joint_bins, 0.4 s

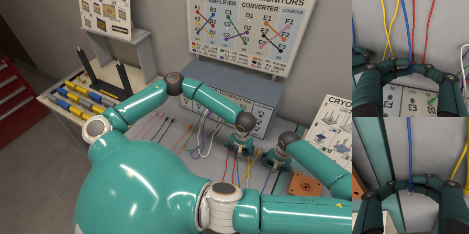R joints 83 93 -68 121 84 -67 -39, 451 -323 0, 12 4 -99, -1 100 4, 7, tips 0 -13 130, 12 11 130, -12 12 131. L joints 130 11 -88 82 96 -80 21, 409 -174 61, 12 3 -99, -24 97 0, 4, tips 0 12 129, 12 -9 130, -12 -10 131. Torso joints 376. Base. Camera -117 -289 868, 52 43 -74, 55 -83 -10

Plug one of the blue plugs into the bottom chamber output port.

128 128 128 128 128 128 128 0 128 135 123 128 123 124 128 122 124 128 128 128 128 128 128 128 0 128 128 128 128 128 128 128 128 128 128 128 128 128
